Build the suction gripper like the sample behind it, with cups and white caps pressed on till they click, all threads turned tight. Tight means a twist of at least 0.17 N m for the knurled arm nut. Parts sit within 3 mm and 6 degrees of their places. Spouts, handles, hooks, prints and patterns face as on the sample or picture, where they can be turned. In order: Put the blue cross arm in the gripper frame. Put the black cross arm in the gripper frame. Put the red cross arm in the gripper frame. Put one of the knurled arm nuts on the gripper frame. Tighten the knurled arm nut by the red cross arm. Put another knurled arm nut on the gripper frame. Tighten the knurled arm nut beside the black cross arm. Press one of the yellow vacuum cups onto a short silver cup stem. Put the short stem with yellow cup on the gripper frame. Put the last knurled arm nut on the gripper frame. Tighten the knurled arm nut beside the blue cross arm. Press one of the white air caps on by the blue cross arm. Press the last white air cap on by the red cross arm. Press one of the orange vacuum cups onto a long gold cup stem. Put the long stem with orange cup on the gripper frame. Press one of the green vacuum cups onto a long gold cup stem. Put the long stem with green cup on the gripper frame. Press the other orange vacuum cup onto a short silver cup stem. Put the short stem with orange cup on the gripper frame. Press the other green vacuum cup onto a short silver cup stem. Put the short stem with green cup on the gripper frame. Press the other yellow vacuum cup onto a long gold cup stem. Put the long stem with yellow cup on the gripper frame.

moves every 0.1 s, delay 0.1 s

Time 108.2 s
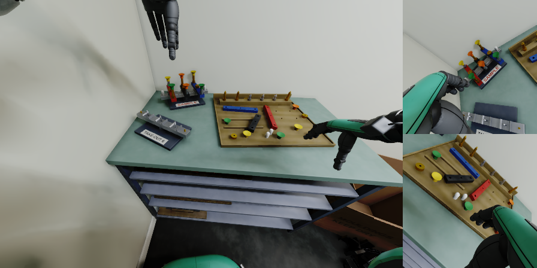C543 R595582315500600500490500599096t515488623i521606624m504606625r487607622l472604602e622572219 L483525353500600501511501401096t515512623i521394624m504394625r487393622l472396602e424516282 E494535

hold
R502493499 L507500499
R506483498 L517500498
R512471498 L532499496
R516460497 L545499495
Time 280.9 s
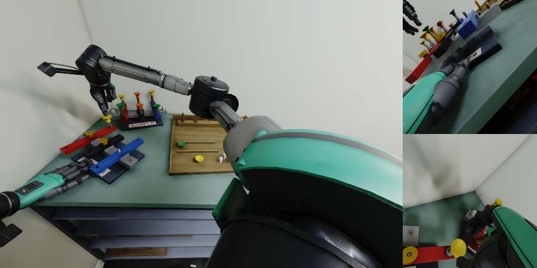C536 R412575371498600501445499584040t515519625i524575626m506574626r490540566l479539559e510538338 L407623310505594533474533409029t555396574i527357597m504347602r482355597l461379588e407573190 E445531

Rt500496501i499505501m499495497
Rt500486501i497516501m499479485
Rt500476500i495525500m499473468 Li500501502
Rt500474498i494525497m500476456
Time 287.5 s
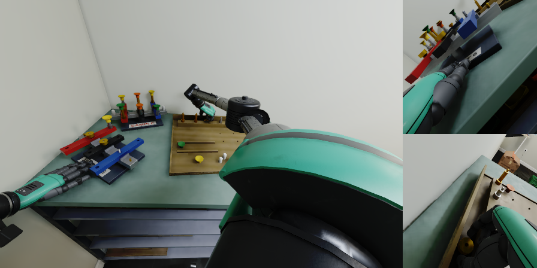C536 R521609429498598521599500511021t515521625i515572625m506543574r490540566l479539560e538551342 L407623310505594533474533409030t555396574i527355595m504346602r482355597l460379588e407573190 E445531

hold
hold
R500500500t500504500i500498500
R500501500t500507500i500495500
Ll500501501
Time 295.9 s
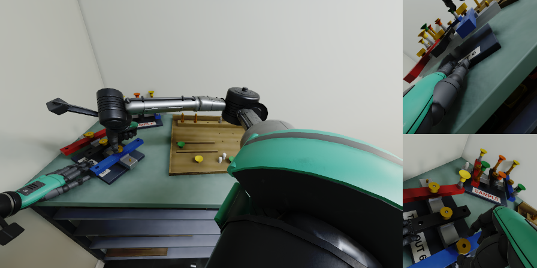C536 R438585336479598496477499597021t515522624i515572626m507543574r490540566l479539559e534544343 L406624310505595531475531408030t555396574i527356595m504345600r482355597l461380589e406573192 E445531

Li500513513
Lm502524520
hold
Lm502525521
R498502501 Li500514513
R497502501
R497502501 Lm502525521
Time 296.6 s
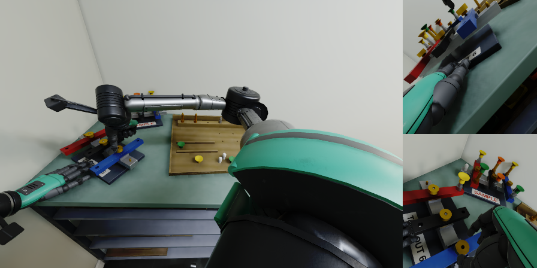C536 R438585336480598496477499597021t515522624i515572626m507543574r490540566l479539559e534544343 L406623310505595531475531408029t555396574i527356597m504346601r482356598l461379588e406573192 E445531

Lm502526521
Lr503509509
Lm502526521
Rt500499500i500501500m500500501 Lm502526522
Rt499493501i501509501m499501510
Rt499481502i502518502m498509530 Lm501525521
Rt500472500i505527500m498536547 Lr502508508
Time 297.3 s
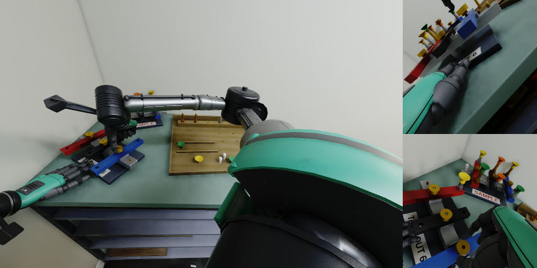C536 R438585336480598496477499597032t515515626i516581627m506544585r490540566l479539559e534544343 L406623310505595531475531408029t555396574i527357597m504346602r483356598l461379588e406573192 E445531

Rt500473497i507524497m500558540
Ri506516497m501547523
Rm502530503
Rm501513499 Ll500501501
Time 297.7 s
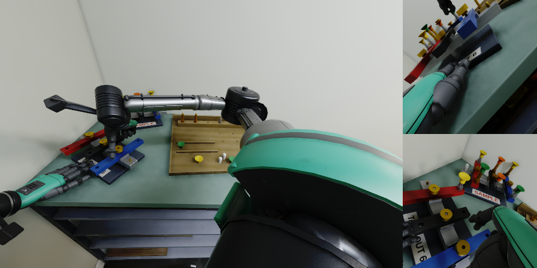C536 R438585336480598496477499597096t515489623i523605625m506598626r490540566l479539559e534544343 L406623310505595531475531408029t555396574i527357597m504346601r482356598l461379588e406573192 E445531

Rm501508499 Lr502507507l499498497
Lm501526521
hold
hold
R498502502501494498500t500508502i500494501m500497500 Li499513512
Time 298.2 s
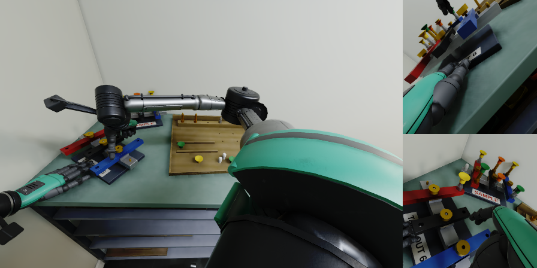C536 R438585336480598496477499597096t515488623i523606624m506606625r490540566l479539559e534544343 L406623310505595531475531408029t555396574i527357597m504346602r482356598l460379588e406573192 E445531

R497502502501487496500t500514502i500488501m500492500 Lr502506507
R497502502501484495500t500517501i501485501m500488500e508496500 Lr502506506
R497502502501484496500t500513500i501487500m500488500
R497502501502484496500t500511500i500488500m500488500 Lm502527521r502507507
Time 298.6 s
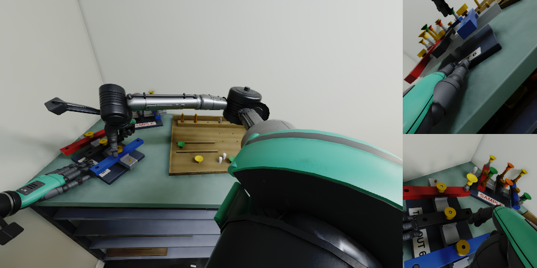C536 R438586336486599494460499592077t515503625i524592625m506597625r490540566l479539559e536543343 L406623310505595531475531408029t555396574i527357597m504346602r482356598l460379588e406573192 E445531

R497503501502484496500t500512500i500488500m500488500 Lr502506506
R497502502502484496500t500515500i500487500m500488500 Ll500498497
R497502502502484496500t500513500i500488500m500488500 Li500512512
R497502501503484496500t500509500i500490500m500488500 Lr502505505
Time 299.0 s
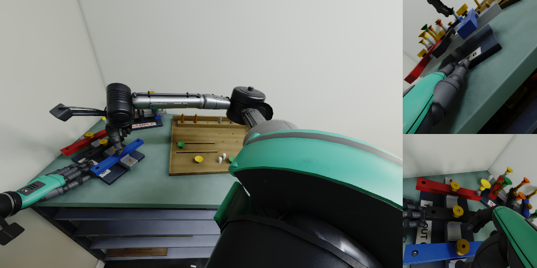C536 R438587336493600495440499580047t515518624i524577625m506582625r490540566l479539559e539543343 L406624310505595531475531408029t555396574i527357597m504346601r482356598l461379588e406573192 E445531

R498502501503484496500t500502500i500495500m500489500
R498502501503485496500t500502500i500497500m500495500
R498502501503486497500t500499500i500499500m499500500 Li499512511
R497502501502491498500t501505499i500497499m500499499r500500499l500500499
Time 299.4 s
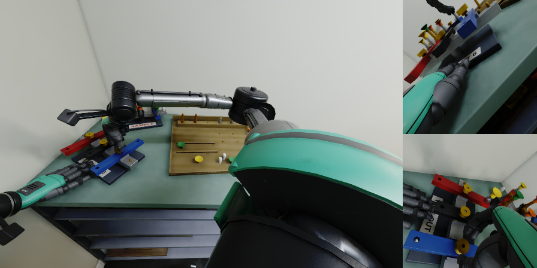C536 R438587336499600499423500564032t515523624i524570625m506571625r490540566l479539559e540543343 L406624310505595531475531408030t555396574i527356597m504346601r482356598l461379588e406573192 E445531

R498502501500496499500t500501500i500499500m500498500r499500500l501500500 Lm501528522
R498501501t500504500i500499500r500500499
Rt500506499i499497500m500496500r500500498l500500498 Lr502505505
R498502502t500499500i500501500m500499500r500500501l500500501 Li500512512
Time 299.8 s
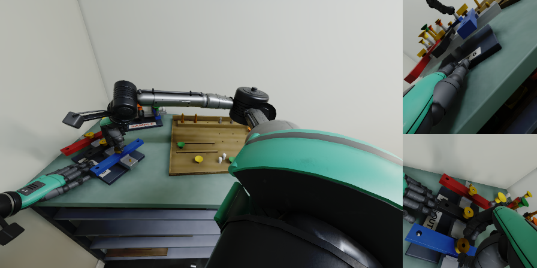C536 R438587336500600500420500559028t515526624i524568625m506570625r490540565l479539559e540543343 L406624310505595531475531408029t555396574i527356597m504346601r482356598l461379588e406573192 E445531

R498506502r500500501l500500501
R498510501m500502500
R498511501m500501500
R498510501
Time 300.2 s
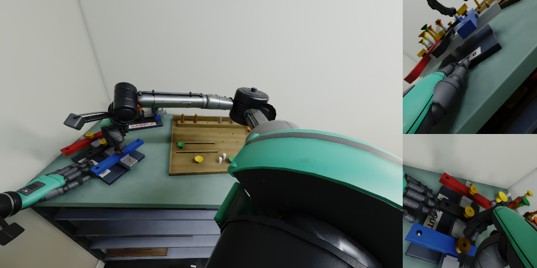C536 R438589336500600500420500560029t515525624i524569625m506569625r490540566l479539560e540544343 L406624310505595531475531408030t555396574i527356597m504346601r482356598l461379588e406573192 E445531

R498507502
Lm502528522
hold
hold
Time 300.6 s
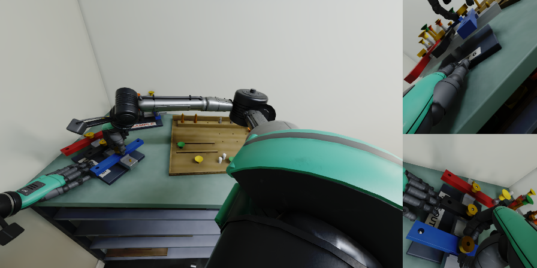C536 R438591336500600500420500560030t515525624i524569625m506569625r490540566l479539560e540545343 L406624310505595531475531408030t555396574i527356597m504346601r482356598l461379588e406573192 E445531

R486502498e487497501
R477502493e477497501
R489502487 Li499513511
R511502486
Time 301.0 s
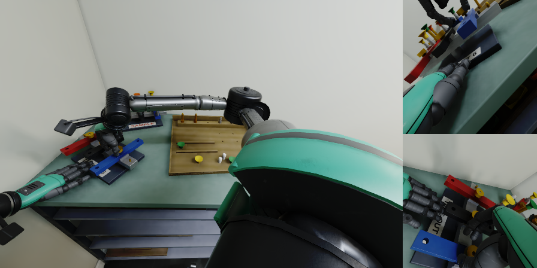C536 R433591333500600500420500559031t515524624i524569625m506569625r490540566l479539560e535544343 L406624310505595531475531408029t555396574i527356597m505346601r483356598l461379588e407573192 E445531

R527502507
R528501530 Li499513512
R509502535 Ll500501501
R486502523i498494499m500496499 Lm501527522l499498497
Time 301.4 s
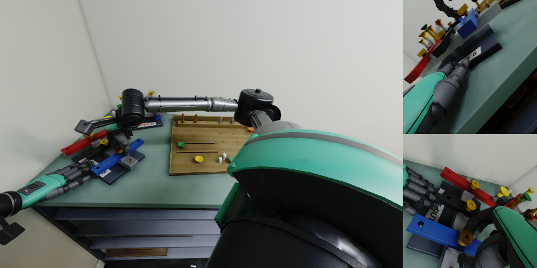C536 R441591340500600500420500560032t515524624i524572625m506570625r490540566l479539560e545544342 L406624310505595531475531408029t555396574i527357597m505346601r483356598l461379588e406573192 E445531

R470501498500500500500m500499500e472498503 Lr502504506
R470502476i500499500
R488501468 Lr502504505
R508501476t509509500 Li499513513
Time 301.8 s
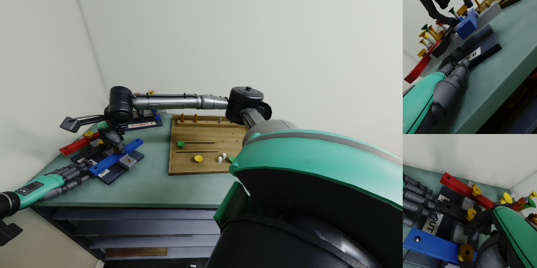C536 R433591333500600500420500559033t513521625i524569625m506569625r490540566l479539560e536544343 L406623310505595531475531408029t555396574i527357596m504346601r482355598l460379588e406573191 E445531

R525502506t503504500 Lr502504504
R528502531t501501500 Li499514514l500498497
R510503536 Li499514513r501503504
R487503523 Lr501504504
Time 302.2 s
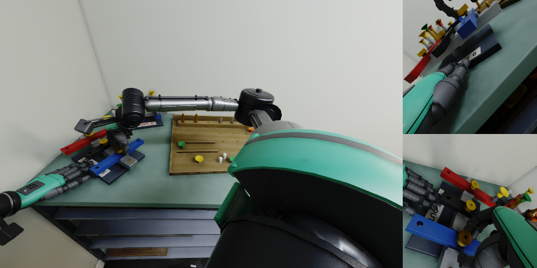C536 R442591340499600500420499560031t515525624i524571625m506570625r490540566l479539560e545544342 L406623310505595531475531408030t555396574i526356597m504346601r482355598l461380588e406573191 E445531

R470501497e472498503
R470502476e468497502 Lr502504504
R488501469 Lm502528522
R509502478t508509500
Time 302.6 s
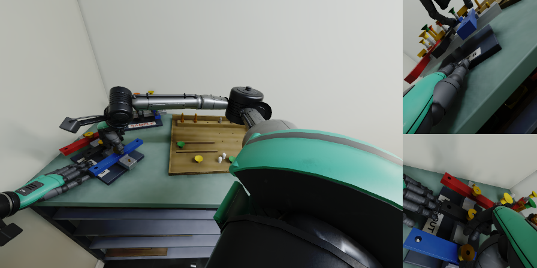C536 R433591333500600500420500559033t514521625i524569625m506569625r490540566l479539560e536543343 L406623310505595531475531408029t555396574i526357597m504346601r482355598l461380588e406573191 E445531

R525502506t502504500 Li500513512
R527502530t500501500 Lm502528522
R510503535
R487503524
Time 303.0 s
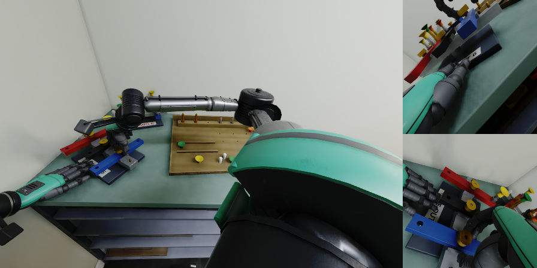C536 R442591340500600500420499560031t515525625i524571625m506570625r490540566l479539560e545544342 L406623310505595531475531408029t555396574i526357597m504346601r482355598l461380588e406573191 E445531

R470501498
R470502476e468498502 L500525495
R489501468 Li500513512r502503503
R509501477t509509500
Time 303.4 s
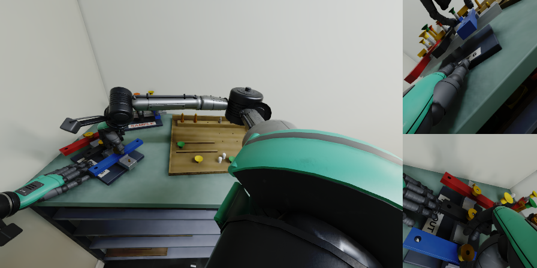C536 R433591333500600500420500559033t513521625i524569625m506569625r490540566l479539560e536544343 L406623310505595531475531408029t555396574i526357597m504346602r482356598l461380588e406573192 E445531

R525502505
R527502531t501501500 Li500513512m502528522
R510503536t499500500
R487503524
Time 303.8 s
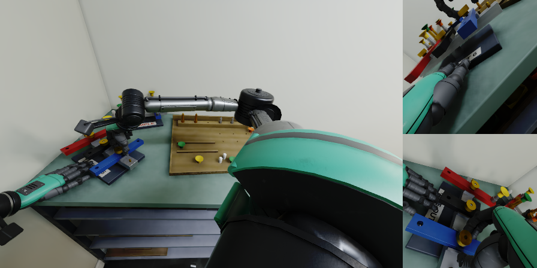C536 R442592340500600500420500560030t516525625i524571625m506570625r490540566l479539560e545544342 L406623310505595531475531408029t555396574i527357597m505346602r483356598l461379588e406573191 E445531

R470501497
R470502476e468498502
R489502469
R509501477t509509499 Li500512512
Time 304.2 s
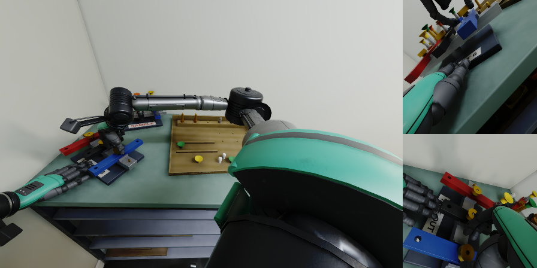C536 R433591334500600500420500559033t512521625i524569625m506569625r490540566l479539560e536544343 L406623310505595531475531408029t555396574i527357597m504346601r483356598l461379588e406573192 E445531

R525502505t504504499 Lr501502503
R527502531t501501500
R510503536 Li499512512
R487503524 Li499512511r501502502
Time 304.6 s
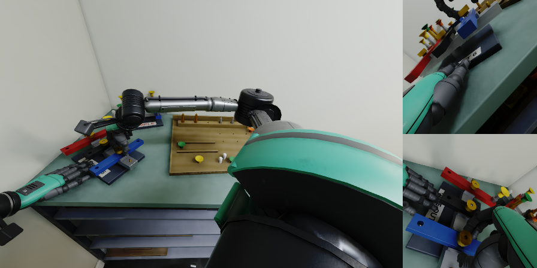C536 R442592340500600500420500560031t516525624i524571625m506570625r490540566l479539560e545544342 L406623310505595531475531408029t555396574i527356597m505346601r483355598l461379588e406573192 E445531

R470501498 Li500511511
R470502476e468498502
R489502468e485497501 Li500512511r501503502
R509501477t509509499 Li500512511r501503503l500501501
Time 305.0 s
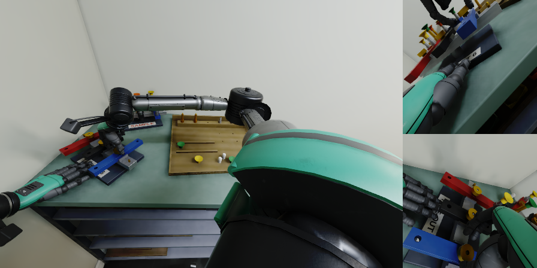C536 R433592333500600500420500559033t513521625i524569625m506569625r490540566l479539560e536544343 L406623310505595531475531408029t555396574i527356597m504346601r483355597l461379588e406573191 E445531

R525503506t503504499
R527501531t500501500 Ll499498497
R510503536
R487503524 Ll499496495
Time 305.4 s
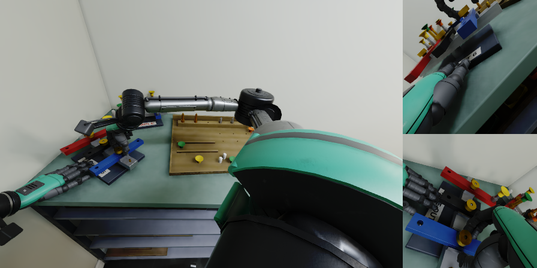C536 R442592340499600500420499560031t515525624i524571625m506570625r490540566l479539560e545544342 L406623310505595531475531408029t555396574i527357597m504346601r483355597l461380589e406573191 E445531

R470502497
R470502476e468498502 Li500512511
R489501469
R509501477t509509500
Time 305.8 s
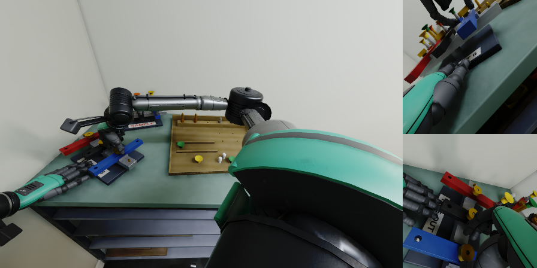C536 R433592333500600500420500559033t513521625i524569625m506569625r490540566l479539560e536544343 L406623310505595531475531408029t555396574i527357597m504346601r482355597l460380588e406573191 E445531

R525502505
R527502531t501501500
R510503536
R487503524
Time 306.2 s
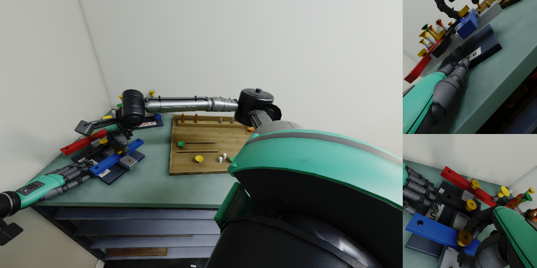C536 R442592340500600500420499560030t516525625i524571625m506570625r490540566l479539560e545544342 L406623310505595531475531408029t555396574i527357597m504346601r483355597l460379588e406573191 E445531

R470501497
R470502476e468498502 Lr501502503
R489501469 Li500512512
R509501477t509509499
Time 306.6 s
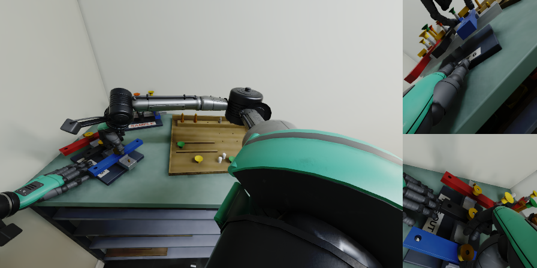C536 R433592333500600500420500559033t513521625i524569625m506569625r490540566l479539560e536544343 L406623310505595531475531408029t555396574i526357597m504346601r482355598l460379588e406573191 E445531

R525502505 Lm502529522r501501502
R527502530t500501500 Lr500503503
R510503529 Lr500504504
R489503513 Li500512512r500502502
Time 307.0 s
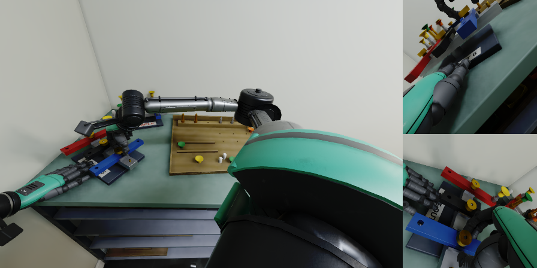C536 R442592339499600500420499560031t515525624i524571626m506570625r490540566l479539560e545544342 L406623310505595531475531408029t555396574i527357597m504347602r482356599l460379588e406573191 E445531

R483502497i499497500 Lm502528522
R491503492i500499500
R498502494 Li500511510r501501500l500501501
Ri500501500 Li500510510m502527522r500501500l500498497
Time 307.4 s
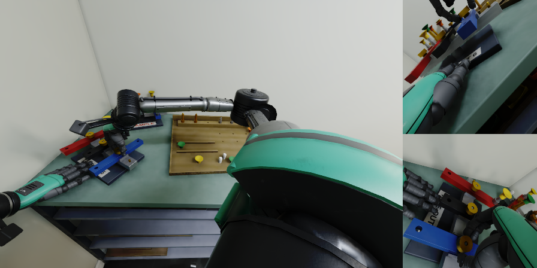C536 R438592336500600500420500560029t515524625i524569625m506569625r490540566l479539560e541544343 L406623310505595531475532409029t555396574i527357597m504347602r482356599l460379588e407573191 E445531

Lr500501499
Li500511510r501501499
R495502501 Li500511510
R485501497e486497501 Li500511510m502528522r501505503
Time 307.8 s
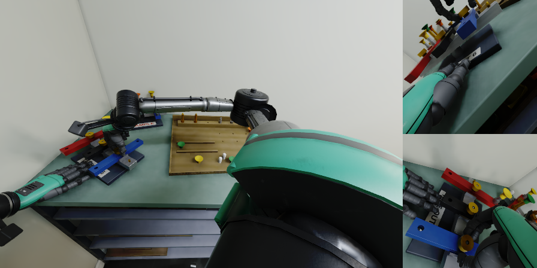C536 R438592336500600500420500560030t515524625i524570625m506569625r490540566l479539560e541544343 L406623310505595531475531408030t555396574i527356596m504346601r483355597l461379588e406573191 E445531

R477500492 Lm502528522r500502500
R489500487 Lr500499498
R508502488 Lm502528522r500498497
R525502509 Lm502529523r500497497
